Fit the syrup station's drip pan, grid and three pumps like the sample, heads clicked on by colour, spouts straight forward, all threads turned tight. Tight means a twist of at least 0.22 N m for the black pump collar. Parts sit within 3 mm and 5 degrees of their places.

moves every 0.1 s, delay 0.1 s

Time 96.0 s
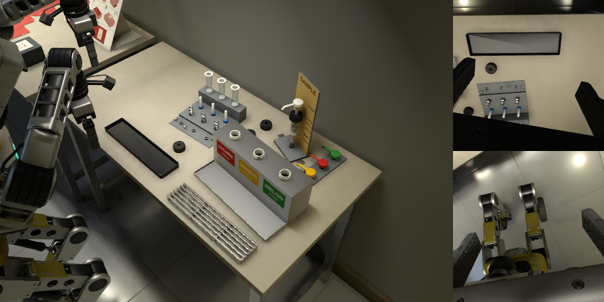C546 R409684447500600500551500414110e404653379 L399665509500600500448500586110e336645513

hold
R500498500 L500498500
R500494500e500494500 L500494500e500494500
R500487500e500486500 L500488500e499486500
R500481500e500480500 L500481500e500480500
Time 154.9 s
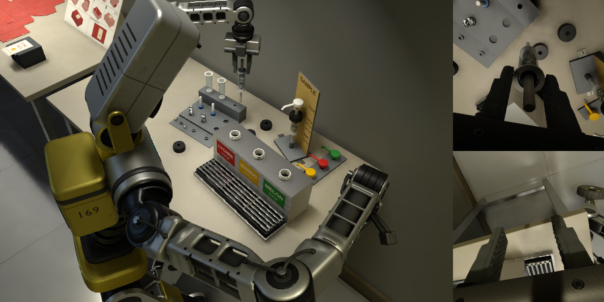C546 R568708377500600500424500435049e522650322 L513701537500600501598500482033e441653536

L516488448e520488489
L517488449
L517487449
L516488449
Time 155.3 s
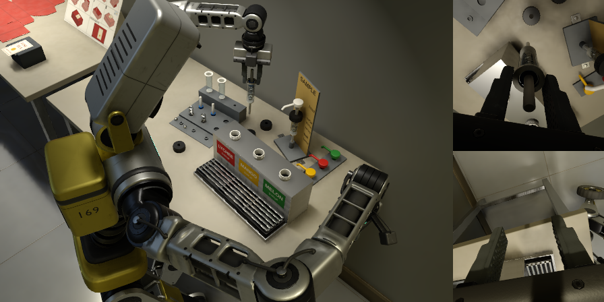C546 R568707377500600500424500435049e522650322 L520695516500600501598500482033e449647532

L515488449e525488481
L516488449e527487477
L516488449e527488475
L516488449e527489472
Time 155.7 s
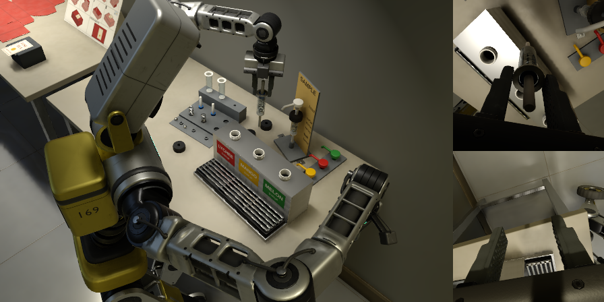C546 R568707377500600500424500435049e522650322 L527690494500600501598500482033e460643524

L516488449e526490470
L516487449e526491467
L516487449e525492464
L516489449e524493461
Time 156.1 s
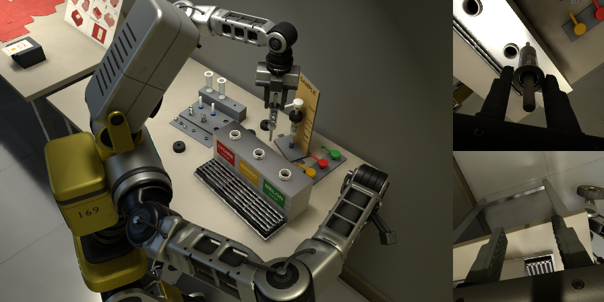C546 R568707377500600500424500435049e522650322 L534685472500600500598500482033e471638511

L516492450e522496460
L515497453e519499462
L511513465
L508529477
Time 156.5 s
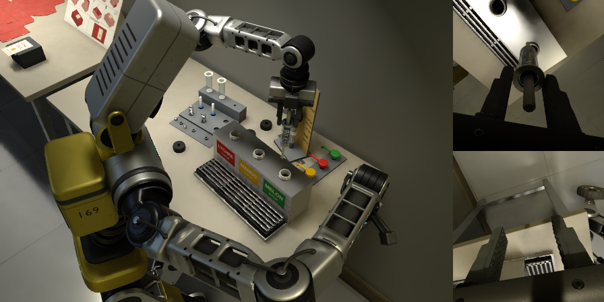C546 R568707377500600500424500435049e522650322 L540683451500600500598500482033e481636494

L504537490
L501534497
L500525500
L500515501e501503502
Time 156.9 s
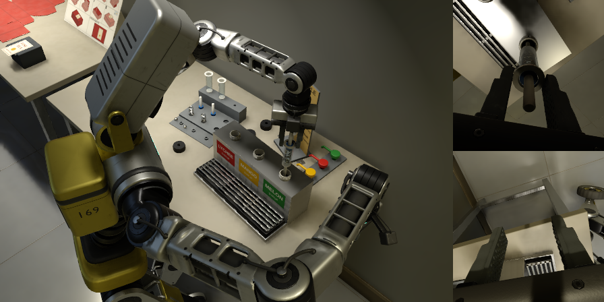C546 R568707377500600500424500435049e522650322 L542697447500600500598500482033e485643491

L500507500
hold
L499500500
hold
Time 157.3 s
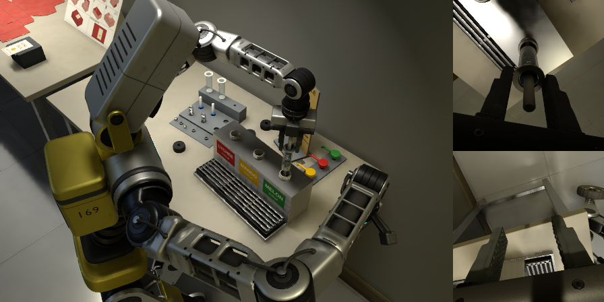C546 R568707377500600500424500435049e522650322 L542700447500600500598500482033e485644492

hold
L501506500
L502512499
L501519499
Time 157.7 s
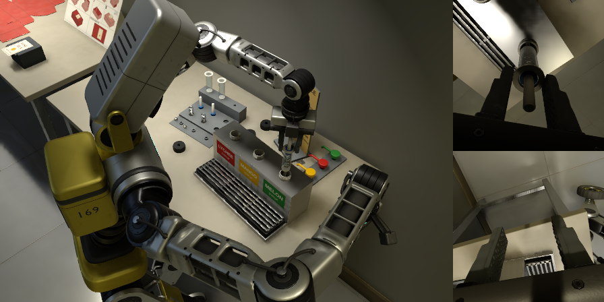C546 R568707377500600500424500435049e522650322 L542701447500600500598500482033e485644492

L500523499
L500531500
L500536500e504515502
L500535500e504514500
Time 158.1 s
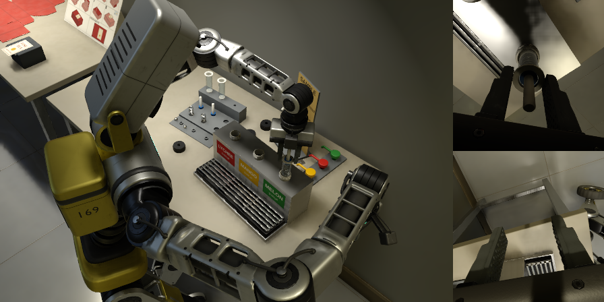C546 R568707377500600500424500435049e522650322 L542713447500600500598500482033e487649493

L500528500
L500519500
L500511500
L500505501
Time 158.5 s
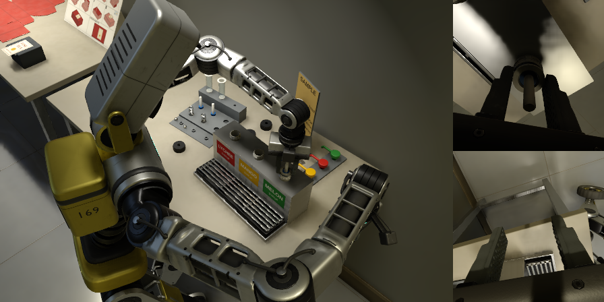C546 R568707377500600500424500435049e522650322 L542724447500600500598500482033e488655493

hold
hold
L500500500500500500513
hold
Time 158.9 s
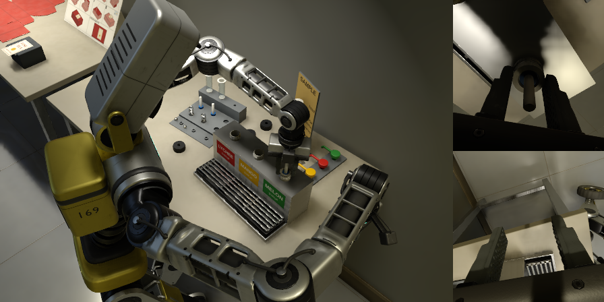C546 R568707377500600500424500435049e522650322 L542724447500600500598500482035e488655493

hold
hold
L500498500
L500489500
L500478500
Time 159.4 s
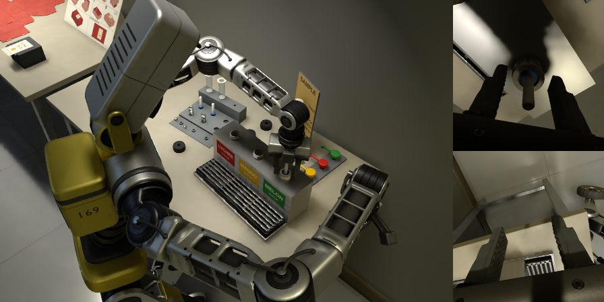C546 R568707377500600500424500435049e522650322 L542724447500600500598500482046e488655493

L499464502
L496458505500500500478e492477503
L487465515e486477515
L477481525e481484528
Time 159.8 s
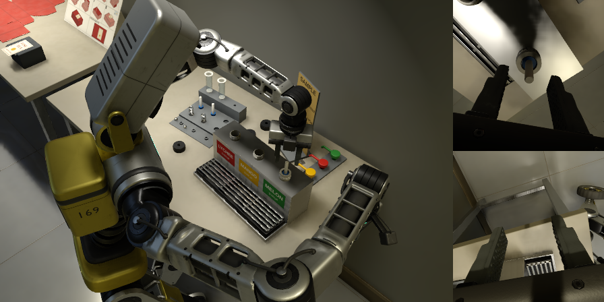C546 R568707377500600500424500435049e522650322 L541711448500600500598500482028e486649494

L470497534e476493538
L467508538e472498541
L465513540
L465513540
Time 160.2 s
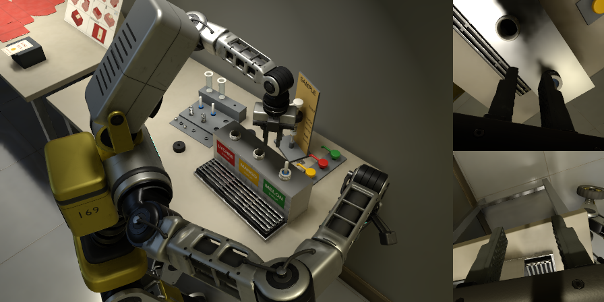C546 R568708377500600500424500435049e522650322 L530707461501600500598499482024e476644509

L465513540
L465514539e462506533
L464514539e460506530
L465512540e457508528
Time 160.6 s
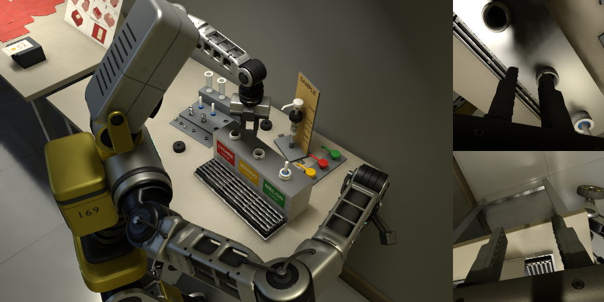C546 R568707377500600500424500435049e522650322 L515713478501600500598499482024e461647525

L465513540e455512525
L465514540e453514522
L465515539
L466516539
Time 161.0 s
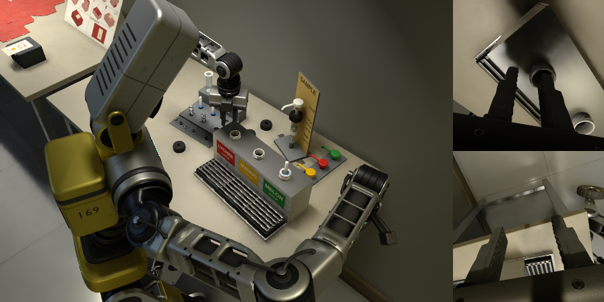C546 R568708377500600500424500435049e522650322 L500719495501600500598499482024e441652536

L467521537
L468525536
L469529534
L470532533
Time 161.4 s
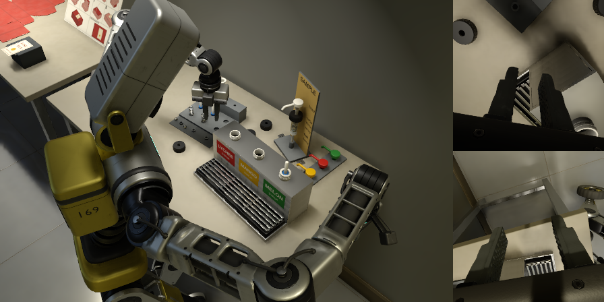C546 R568707377500600500424500435049e522650322 L486727511501600500598499482024e421661541

L472533533
L472533533
L472532532
L472531531
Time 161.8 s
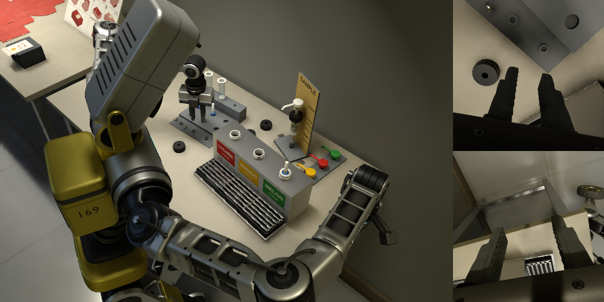C546 R568707377500600500424500435049e522650322 L473741525500600500598500482024e404669540

L476527527
L481522522
L487515515
L492509509
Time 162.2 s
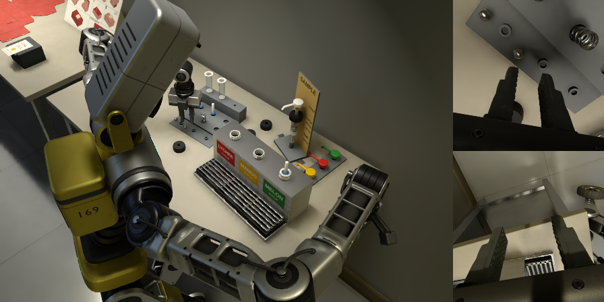C546 R568707377500600500424500435049e522650322 L463753536500600500598500481024e395673537

L497504504
hold
L500500500
hold
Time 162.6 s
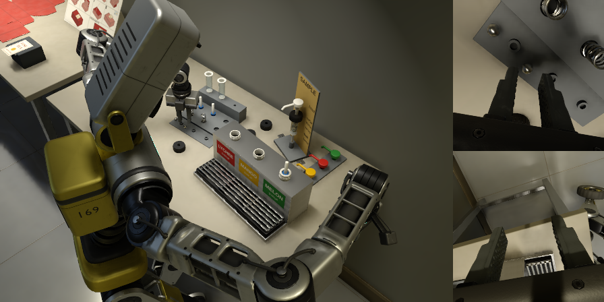C546 R568707377500600500424500435049e522650322 L461756539500600500598500482024e394673537

hold
L500505499
L500512498
L500516499
L500516499
L500512500
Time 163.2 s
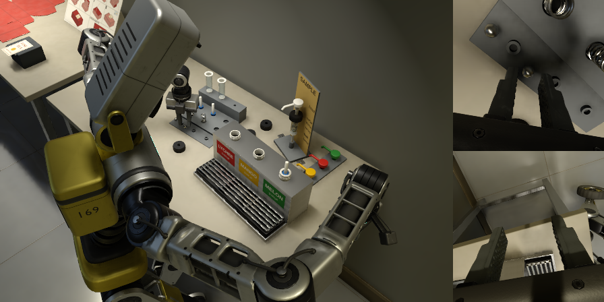C546 R568707377500600500424500435049e522650322 L461760538500600500598500482024e396673537

L500508500
hold
L500502500
hold
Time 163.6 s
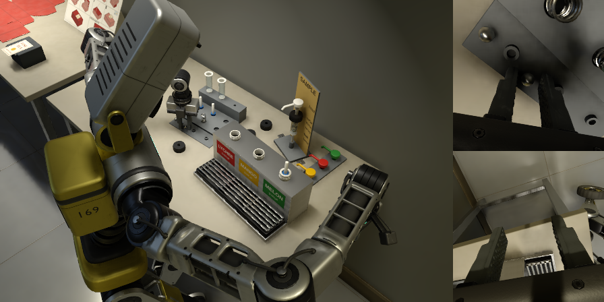C546 R568707377500600500424500435049e522650322 L461763538500600500598500482024e398673538

L500500500500500500486
hold
hold
hold
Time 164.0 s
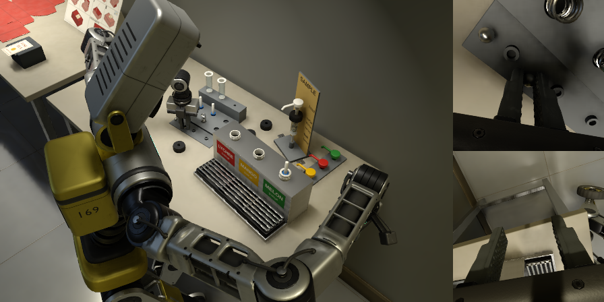C546 R568707377500600500424500435049e522650322 L461764538500600500598500482012e398673538

L501495500
L502485501500500500497
L506473505
L514464511
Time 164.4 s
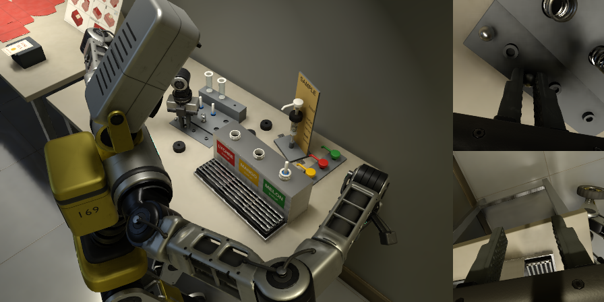C546 R568707377500600500424500435049e522650322 L461761539500600500598500482012e397673538

L522461517
L528462522
L531464524
L532466525
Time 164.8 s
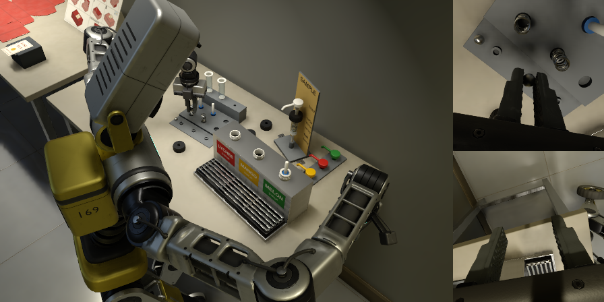C546 R568707377500600500424500435049e522650322 L469745545500600500598500482012e400671539

L531467525
L529469523
L526474520
L522481517
